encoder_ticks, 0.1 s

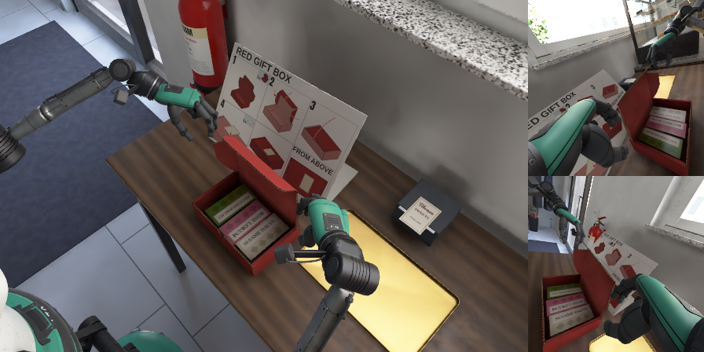R joints 39 26 3 99 66 -89 -12, 546 -212 210, 6 41 -91, 80 52 28, 40, tips 15 19 124, 24 74 126, 6 74 125, -10 40 66, -21 39 59. L joints 71 45 -53 79 106 -62 -23, 591 132 209, -5 -42 -91, -64 71 -29, 40, tips 15 -19 124, 24 -74 125, 6 -74 126, -10 -40 66, -22 -39 59. Torso joints 285. Base. Camera 219 -409 925, 42 39 -82, 64 -77 -3
2489,2343,2085,3179,2798,1030,1914,40,15,19,124,24,74,126,6,74,125,-10,40,66,-21,39,59,2856,2560,1448,2952,3255,1347,1791,40,15,-19,124,24,-74,125,6,-74,126,-10,-40,66,-22,-39,59,285,0,0,2048

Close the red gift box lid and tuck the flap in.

2507,2329,2100,3115,2814,1022,1964,39,15,20,124,24,74,126,6,74,125,-10,40,66,-21,39,59,2874,2531,1429,2867,3309,1326,1821,38,15,-20,124,24,-73,125,6,-74,126,-10,-40,66,-21,-39,59,286,0,0,2048
